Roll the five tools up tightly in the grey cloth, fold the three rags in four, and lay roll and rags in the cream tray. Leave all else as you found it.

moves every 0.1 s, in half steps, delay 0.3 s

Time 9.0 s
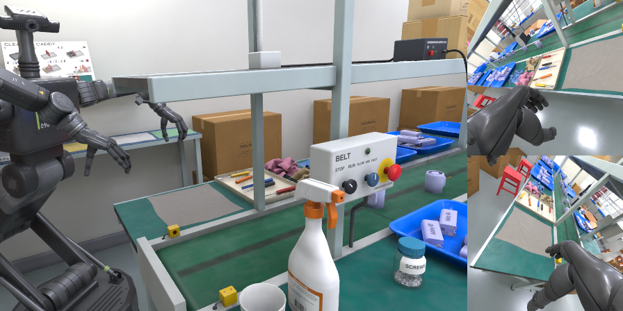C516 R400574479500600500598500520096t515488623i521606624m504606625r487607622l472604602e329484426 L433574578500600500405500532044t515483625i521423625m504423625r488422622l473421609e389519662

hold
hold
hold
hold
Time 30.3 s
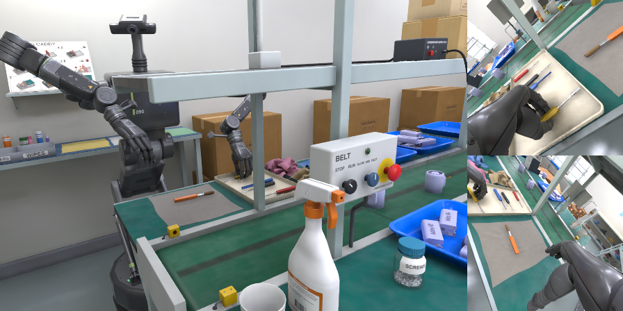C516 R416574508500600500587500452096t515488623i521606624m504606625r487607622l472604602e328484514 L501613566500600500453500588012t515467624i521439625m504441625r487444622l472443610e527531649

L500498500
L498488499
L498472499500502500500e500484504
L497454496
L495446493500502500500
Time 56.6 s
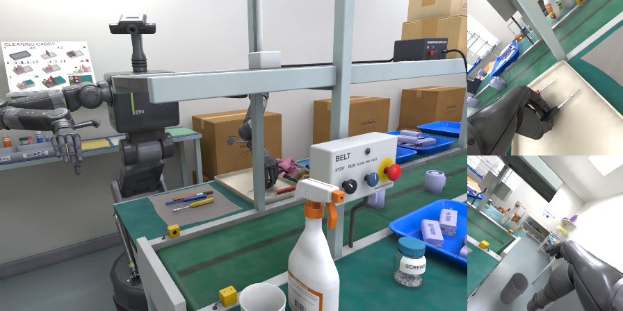C516 R381570474524587456540450423096t515488623i521606624m504606625r487607622l472604602e284537536 L522613534500600500448500586012t515467624i520440625m504441625r487444622l472444609e527530625

R554536512532506485500e543552468 Lt498484495i500511496
R565532518531502487500e549542462
R574524522530496490500e556534457
R580518527529494492500e560526452
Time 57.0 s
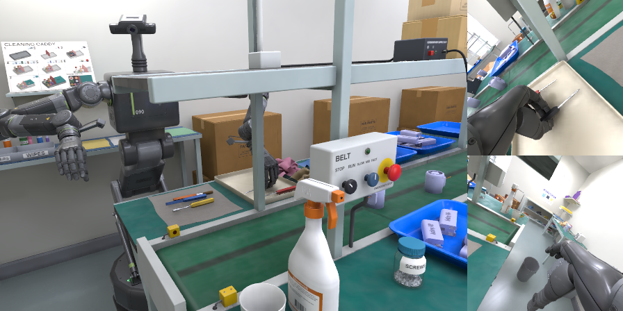C516 R386579476527593474529466410096t515488623i521606624m504606625r487607622l472604602e290548531 L522613534500600500448500586012t515467624i520440625m504441625r487444622l472444609e527530625

R583512531527492496500e564518450
R583506536523488498500e566508450
R579500538521486504500e567498451
R575496538517486506500e569488452
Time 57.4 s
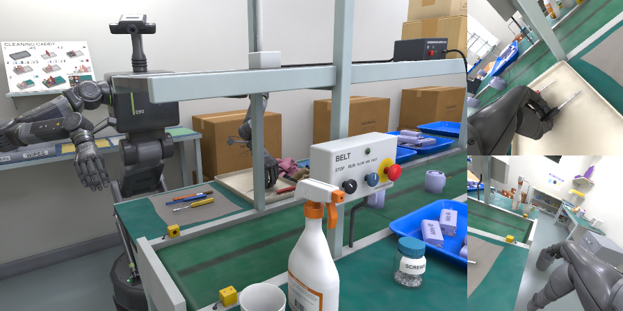C516 R401584481533594494529484406096t515488623i521606624m504606625r487607622l472604602e302553522 L522613534500600500448500586012t514468624i521440625m504441625r487444622l472444609e527530625

R569492540516486508500e568480454
R561490538512486511500e565474457
R555488537510486512500e563466460
R548488533506486514500e561460464 Lt500483494i500510497
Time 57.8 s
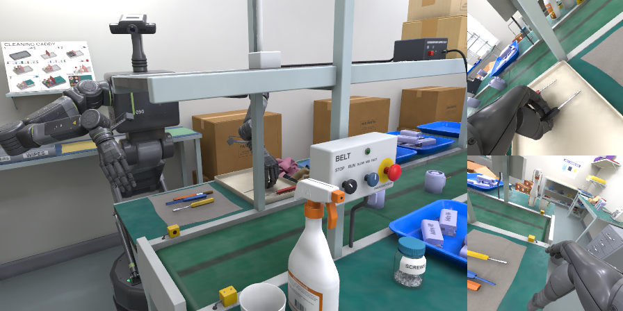C516 R417585489530595511538498408096t515488623i521606624m504606625r487607622l472604602e316552512 L523613534500600500448500586012t514468624i521440625m504441625r487444622l472444609e527530625

R541486530503488515500e559456467
R534486526501490516500e557454473
R527486523501490516500e552454477
R520486519498492517500e548452482
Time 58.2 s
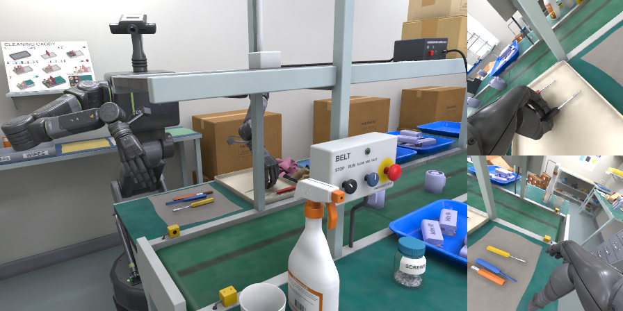C516 R427583497520596519546508412096t515488623i521606624m504606625r487607622l472604602e329544505 L523613534500600500448500586012t514468624i521440625m504441625r487444622l472444609e527530625

R513486514498494517500e541454485
R510484512496494516500e535456489
R507486508497496514500e533460492
R505488507496498512500e528462494
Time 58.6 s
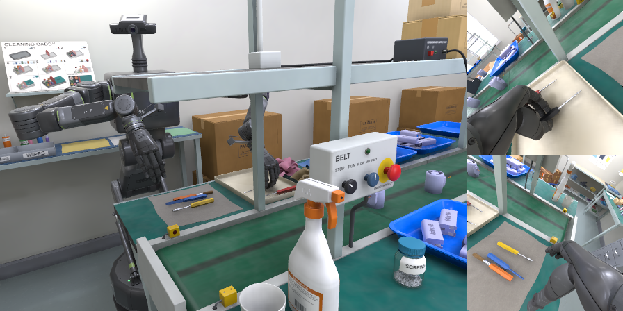C516 R432581501507598519550513415096t515488623i521606624m504606625r487607622l472604602e338535501 L523613534500600500448500586012t515468624i521440625m504441625r487443622l472444609e527530625

R503490504496498512500e527466496
R501490503497498510500e521472497 Lt501483495
R499490502496498507500e516476499
R499492502497500505500e512480499
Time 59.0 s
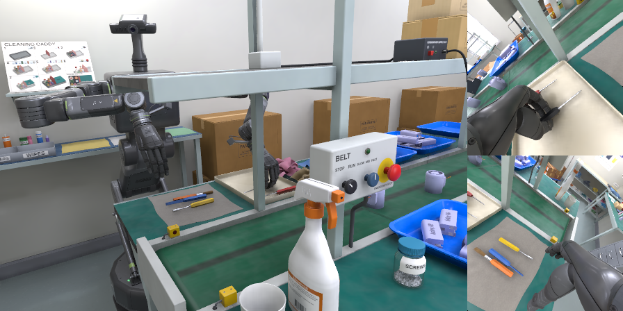C516 R433579502497598517551516416096t515488623i521606624m504606625r487607622l472604602e344527500 L523613534500600500448500586012t515468624i521441625m504441625r487443622l472444609e527530625

R497494501497500505500
hold
hold
hold
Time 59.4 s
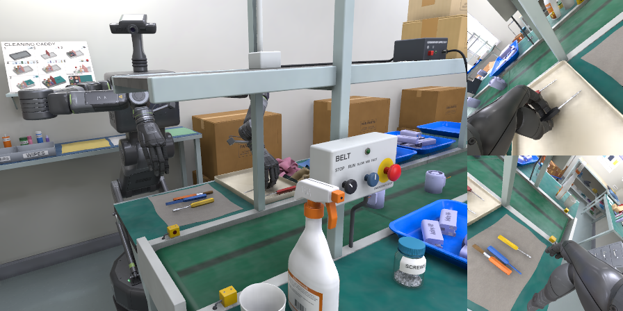C516 R434578502492598515551517416096t515488623i521606624m504606625r487607622l472604602e347523500 L523613534500600500448500586012t515468624i521440625m504441625r487443622l472444609e527530625

hold
hold
R496498503
R496496503
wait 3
